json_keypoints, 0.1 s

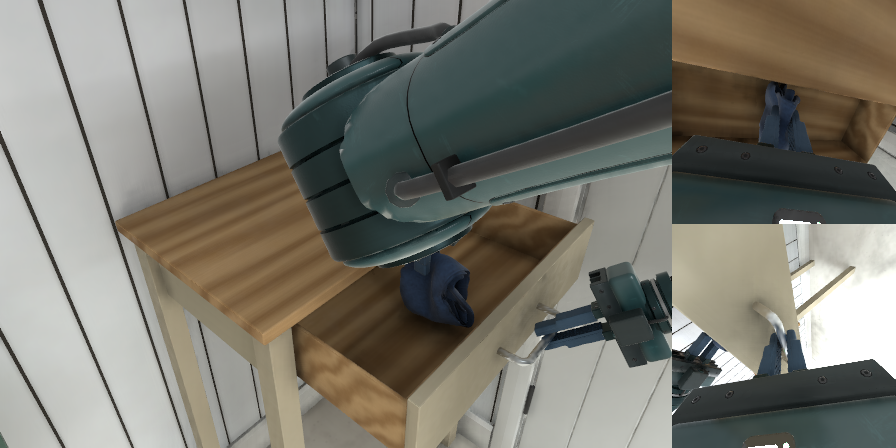R 343 -128 719, 67 49 -55, -60 -8 -80, 10. L 500 -65 782, 17 -22 -96, 12 -96 24, 13. Base. Camera 148 362 1192, 67 -52 -54, -63 -78 -3
{"right": {"points": [262.4, -186.5, 785.4, 352.2, -126.5, 731.0, 334.5, -128.9, 707.3]}, "left": {"points": [479.3, -39.0, 897.2, 502.2, -81.0, 785.9, 498.3, -49.7, 778.1]}, "base": [0.0, 0.0, 0.000]}

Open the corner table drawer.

{"right": {"points": [260.4, -186.9, 783.2, 346.6, -126.8, 724.3, 334.4, -128.4, 708.2]}, "left": {"points": [475.9, -15.1, 869.4, 498.7, -54.5, 757.5, 495.6, -28.7, 751.0]}, "base": [0.2, 0.0, 0.000]}
